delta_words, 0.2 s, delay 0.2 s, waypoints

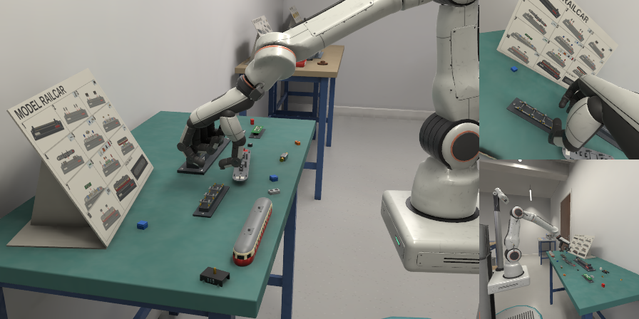R -61 419 1110, -1 100 1, -97 -1 23, 16, tips 24 40 154, 24 93 157, 9 62 105, -14 57 94, -30 56 84. Base. Camera 485, 0 34 94, 100 0 0

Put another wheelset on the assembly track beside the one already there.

R right 5 down 6 near 18 tipaway 0 open 1t500499500i500500500m500500499r500500500l500500500 B500500500
